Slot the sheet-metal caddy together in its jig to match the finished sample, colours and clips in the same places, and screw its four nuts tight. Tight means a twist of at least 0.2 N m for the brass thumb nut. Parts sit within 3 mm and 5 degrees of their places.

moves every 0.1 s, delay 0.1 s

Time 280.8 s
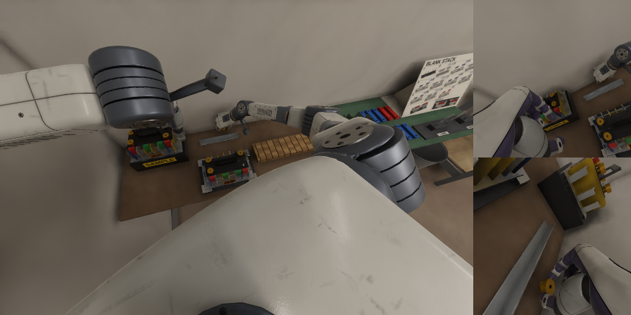C561 R480674394489592537403498477010t515528624i515563625m506544568r490540560l479539554e565597338 L462580314500600500540500408016t515474624i515432626m507456574r490460566l478461559e393534265 E462561

R500447500e518473509
R501445497m500500497r500501498l500501498e518473507
R504447492499499500500e519474504
R509455480499497500500e525475499
R515470466500494500500m500501498r499501499l500501499e530477493
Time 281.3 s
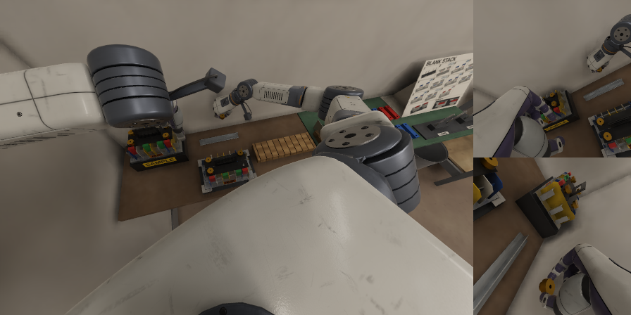C561 R480647393489593536403498477010t515528624i515563625m506544564r490541557l478541552e575583342 L462580314500600500540500408016t515474624i515432626m507456574r490460566l478461559e393534265 E462561

R520485454500492500500e533478488
R522494449499492501500
R522499448499492501500
R522500449500492500500
R522501449500492500500
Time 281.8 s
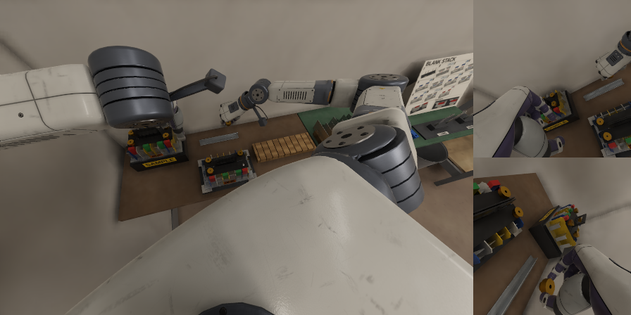C561 R490639370484592535406497465011t515528624i515563625m506545562r490542556l478542551e591571336 L462580315500600500540500408016t515474624i515432626m507456574r490460566l478461559e392534265 E462561

R522501447499492500500
R522502448499492500500
R522503449499492500500
R520511453499492500500
R517522460500493499500
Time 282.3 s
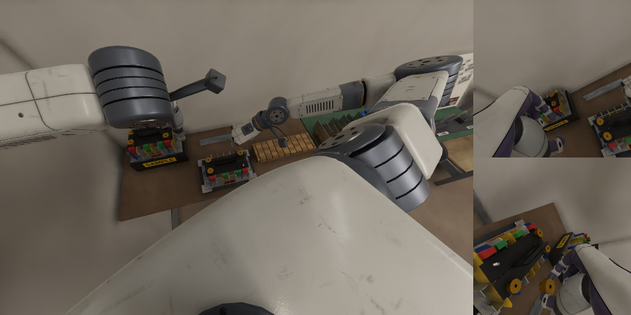C561 R501639343479592532412497452011t515528624i515563625m506545562r490542556l478542551e602557329 L462580315500600500540500408016t515474624i515432626m507456574r490460566l478461559e392534265 E462561

R512529472500494499500
R505530486
R501522496
R500511499
hold
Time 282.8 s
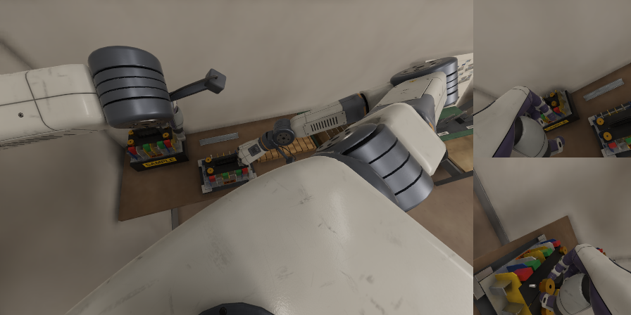C561 R506652330478593530417498445011t515528624i515563625m506545562r490542556l478542551e603560328 L462580314500600500540500408016t515474624i515432626m507456574r490460566l478461559e392534265 E462561

hold
hold
hold
hold
R500499501
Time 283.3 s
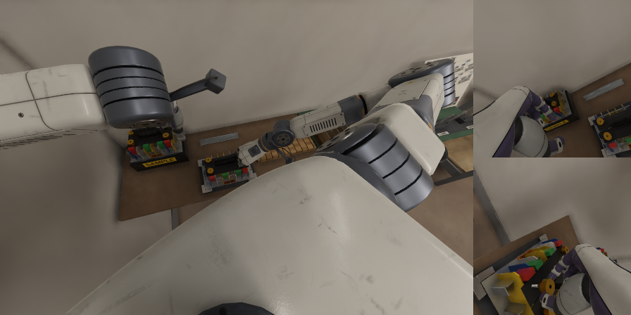C561 R506653330478593530417498445011t515528624i515563625m506545562r490542556l478542551e603561328 L462580315500600500540500408016t515474624i515432626m507456574r490460566l478461559e392534265 E462561

hold
hold
hold
R499501500
R498503499499500500500
R498503499499500499500
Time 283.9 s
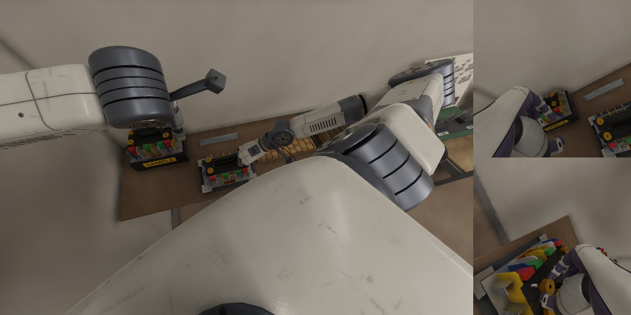C561 R506653330478593530417498445011t515528624i515563625m506545562r490542556l478542551e602561328 L462580315500600500540500408016t515474624i515432626m507456574r490460566l478461559e392534265 E462561

hold
R500501500
R500503500
R500504500t502514496i502489497r500501499
R500505500
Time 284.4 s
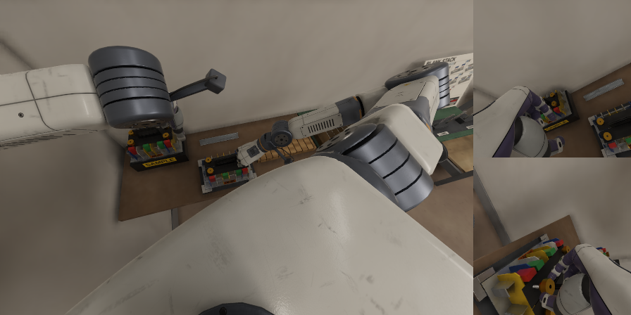C561 R506654330478593530417498445011t515528624i515563625m506545562r490542556l478542551e602562328 L462580315500600500540500408016t515474624i515432626m507456574r490460566l478461559e392534265 E462561

R500505500
R500505500
R500505500
R500505500
R500505500
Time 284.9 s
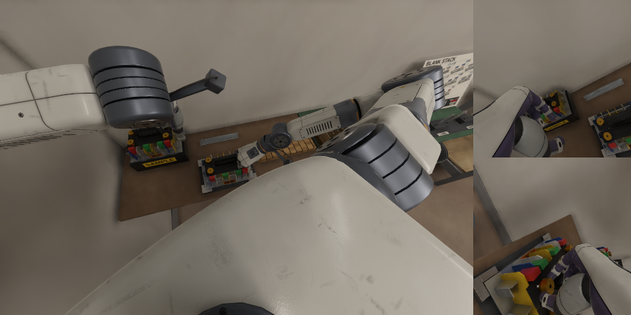C561 R506657330478593530417498445010t516529624i516563625m506545562r490543556l478542551e601564329 L462580314500600500540500408016t515474624i515432626m507456574r490460566l478461559e392534265 E462561

R500505500
hold
R500500500
hold
R499500500
hold
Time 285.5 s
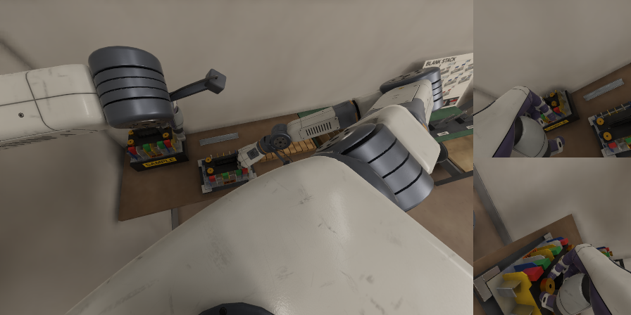C561 R506658330478593530417498445010t516528624i516563625m506545562r490543556l478542551e601565329 L462580314500600500540500408016t515474624i515432626m507456574r490460566l478461559e392534265 E462561

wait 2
Rt500510498i501491498
Rt500503499i500497499
R499500500t500499500i500501500
Rt500497500i500503500
Rt500497500i500505500
hold
Rt500498500i500502500
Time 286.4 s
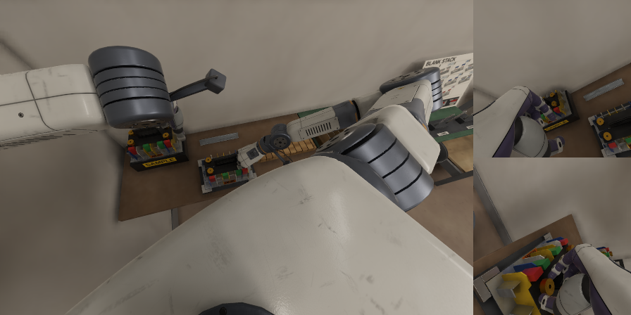C561 R506658330478593530417498445015t516525624i516566625m506545562r490543556l478542551e601565329 L462580314500600500540500408016t515474624i515432626m507456574r490460566l478461559e392534265 E462561

Rt500499500i500502500m500499505r500499502l500499501
R500499500m500498507r500498506l501498505
R500494500m500499509r500499504l500498504
R500487500m500500506r500499507l501499506
R500477500m500501504
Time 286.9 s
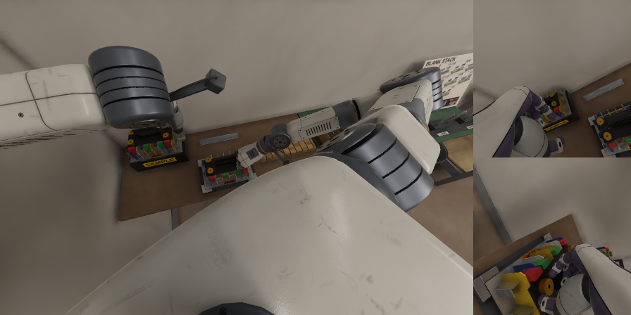C561 R506657330478593530417498445017t515523624i515570625m506543569r490541560l478540554e601565329 L462580314500600500540500408016t515474624i515432626m507456574r490460566l478461559e392534265 E462561

R500470500m500500502r500499505l501499504
R500471500m500500502r500500502l500500502
R500478499l500500501
R500487500
hold
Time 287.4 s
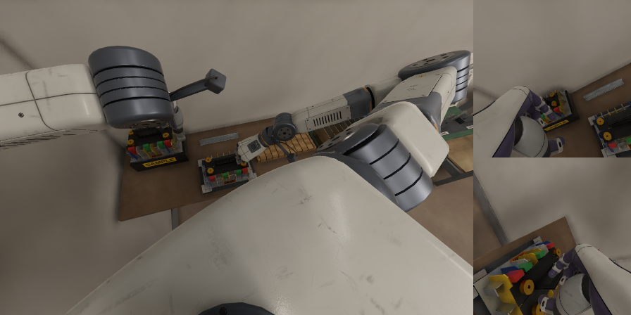C561 R506644330479593530417498445018t515523624i516570625m506543574r490540566l478539559e604555328 L462580315500600500540500408016t515474624i515432626m507456574r490460566l478461559e392534265 E462561

hold
hold
hold
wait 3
B498501496
B490504485
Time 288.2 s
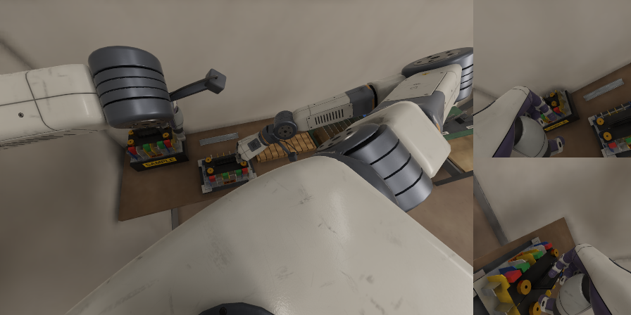C561 R506643330478593530417498445018t515523624i516570625m506543574r490540566l479539559e604555327 L462580315500600500540500408016t515474624i515432626m507456574r490460566l478461559e392534265 E462561

B480509469
B470513453
R503498495 B461514441
B456515434
B454514431
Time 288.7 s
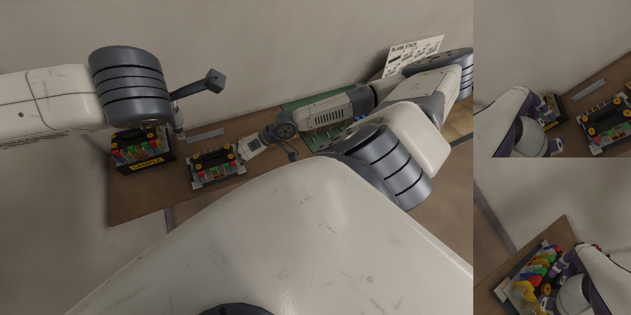C561 R506643330479593529417498445018t515523624i516570625m506543574r490540566l479539559e605555327 L462580314500600500540500408016t515474624i515432626m507456574r490460566l478461559e393534264 E462561

B455510433
B458507438
B466504450
B475502463
B486501479
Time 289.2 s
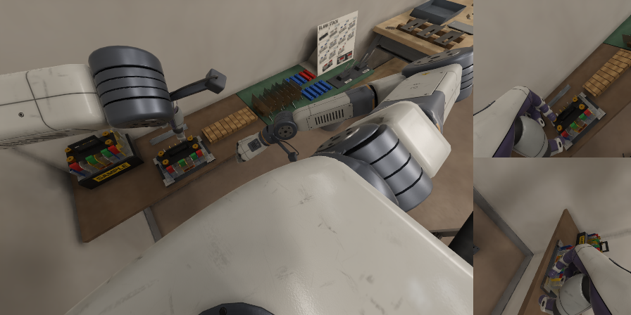C561 R505643330478593530417498445018t515523624i516570625m506543574r490540566l479539559e603555328 L462580315499600500540501408016t515474624i515432626m507456574r490460566l478461559e392534266 E462561

hold
hold
hold
hold
hold
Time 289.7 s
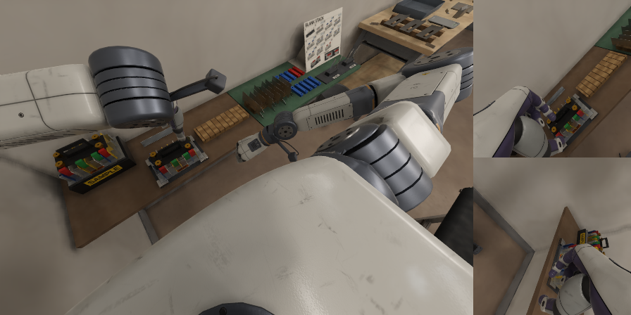C561 R506643330479593530417498445018t515523624i516570625m506543574r490540566l479539559e605555327 L462580314500600500540500408016t515474624i515432626m507456574r490460566l478461559e393534265 E462561

hold
hold
hold
hold
hold
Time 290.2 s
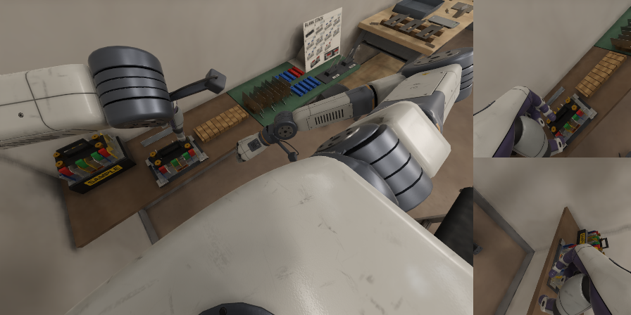C561 R506643330478593530417498445018t515523624i516570625m506543574r490540566l479539559e604555328 L462580315500600500540500408016t515474624i515432626m507456574r490460566l478461559e392534265 E462561

hold
E516496
E545489
E577481
E598475
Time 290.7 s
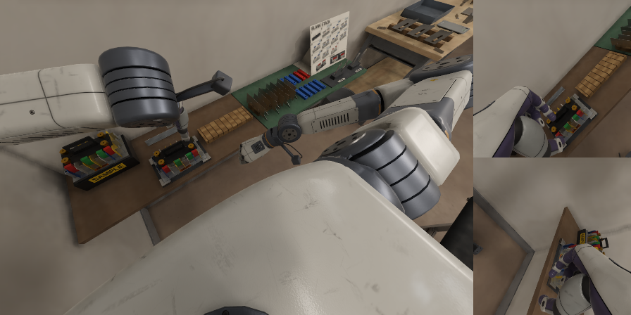C560 R512643329480593531413498450018t515523624i516570625m506543574r490540566l479539559e609555321 L467580316500600500534500406016t515474624i515432626m507456574r490460566l478461559e394534272 E466560

E600475
E580480
hold
hold
hold
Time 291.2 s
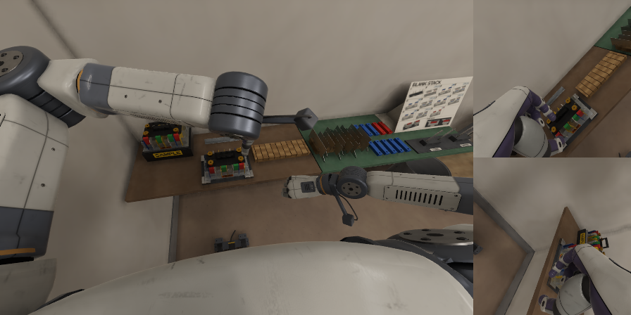C554 R552645312496593536400498493018t515523624i516570625m506543574r490540566l479539559e636557261 L506582320500600500490500401016t515474624i515432626m507456574r490460566l478461559e421536311 E492554

hold
hold
hold
hold
R495500507499500500500t500499500i500501500 L497507504500502501500t501504500i500497500
R490500515498501500500 L493515508501504503500
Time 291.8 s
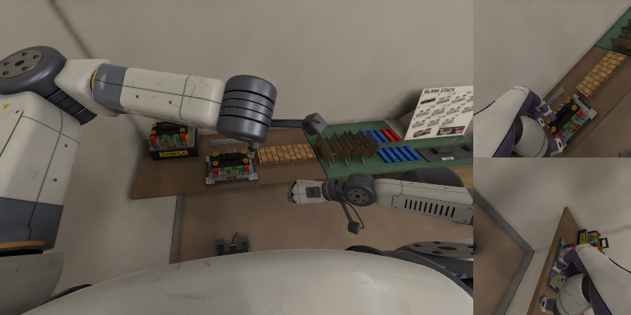C553 R554645310497593536400498495018t515523624i516570625m506543574r490540566l479539559e637557258 L508582320500600500487500401016t515474624i515432626m507456574r490460566l478461559e423536313 E493553

R482499527496502500500 L487526515501508506500t500503500
R476499537495502500500 L483534520502511507500
R472500543494502500500 L480540524503513509500
R469500547493503500500 L479544525503515509500e479516495
R469499548493503500500 L479545525504515509500e480514494
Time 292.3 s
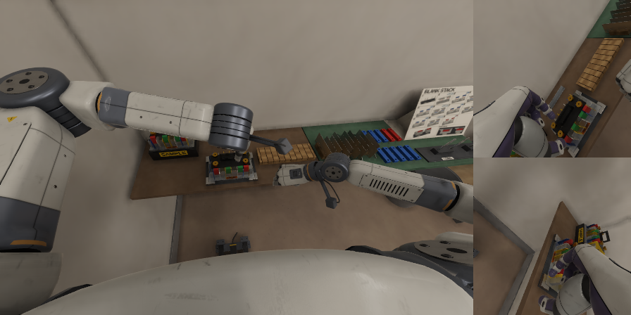C554 R542646327497596528400498499019t515523624i516571625m506543574r490540566l479539559e631574267 L500599329487599505469501405021t515478624i515429626m507456574r490460566l478461559e416543312 E493553

R468499548493503500500e465534543 L478545525505515509500
R468499547493503500500 L478545525505515509500
R469498547493503500500 L478544525506515509500
R468501547493503500500 L477547524506515508500
R469499548494503500500 L478545524507515508500
